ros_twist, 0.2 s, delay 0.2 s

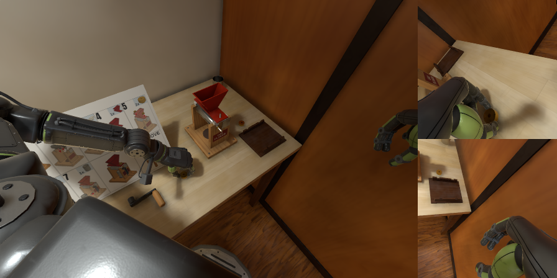R 453 -230 1091, -17 -5 -98, 95 25 -18, 28, tips 15 25 124, 24 68 125, 7 69 125, -10 40 66, -21 39 59. L 329 245 820, 0 0 -100, -57 82 0, 12, tips 15 -29 124, 16 -66 125, 7 -44 66, -10 -41 59, -21 -41 53. Base. Head 25 52. Camera 90 32 1420, 56 26 -79, 42 -91 0

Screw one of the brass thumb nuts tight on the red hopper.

right_twist: {linear: {x: 0.000, y: 0.000, z: 0.000}, angular: {x: 0.00, y: 0.00, z: 0.00}}
right_gripper: {position: 0.028}
right_thumb: {thumb_x: 0.000, thumb_y: 0.000, thumb_z: 0.000}
right_index: {index_x: 0.000, index_y: 0.000, index_z: 0.000}
right_middle: {middle_x: 0.000, middle_y: 0.000, middle_z: 0.000}
right_ring: {ring_x: 0.000, ring_y: 0.000, ring_z: 0.000}
right_little: {little_x: 0.000, little_y: 0.000, little_z: 0.000}
left_twist: {linear: {x: 0.004, y: 0.003, z: 0.149}, angular: {x: 0.00, y: 0.00, z: 0.00}}
left_gripper: {position: 0.000}
left_thumb: {thumb_x: 0.000, thumb_y: 0.000, thumb_z: 0.000}
left_index: {index_x: 0.000, index_y: 0.000, index_z: 0.000}
left_middle: {middle_x: 0.000, middle_y: 0.000, middle_z: 0.000}
left_ring: {ring_x: 0.000, ring_y: 0.000, ring_z: 0.000}
left_little: {little_x: 0.000, little_y: 0.000, little_z: 0.000}
cmd_vel: {linear: {x: 0.000, y: 0.000}, angular: {z: 0.00}}
head: {pan: 0.00, tilt: 0.00}
